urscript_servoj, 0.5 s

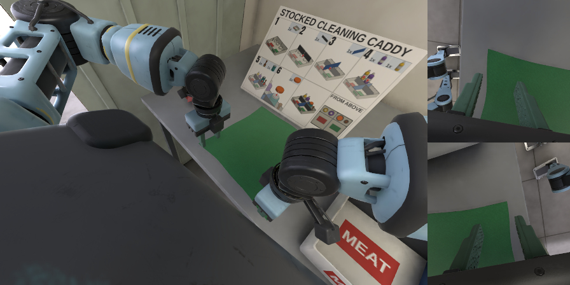R joints 133 7 -110 116 95 -69 27, 350 16 869, 2 -1 -100, -98 20 -2, 44. L joints 126 60 -106 128 86 -79 -35, 406 255 868, 2 0 -100, 97 -22 2, 44. Torso joints 385. Base. Head 40 54. Camera 177 46 1278, 44 38 -81, 65 -76 0
servoj([2.3187, 0.1223, -1.9119, 2.0252, 1.6536, -1.2068, 0.4761]) # right
rq_move(153) # right
servoj([2.1973, 1.0408, -1.8563, 2.2302, 1.4960, -1.3818, -0.6062]) # left
rq_move(152) # left
set_torso([0.385])
set_base([0.000, 0.000, 0.0000])
set_head([0.7014, 0.9499])

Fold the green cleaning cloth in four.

servoj([2.2412, 0.0884, -1.9648, 1.9786, 1.5741, -1.1679, 0.4778]) # right
servoj([2.1128, 1.0444, -1.8906, 2.2115, 1.3993, -1.3211, -0.5957]) # left
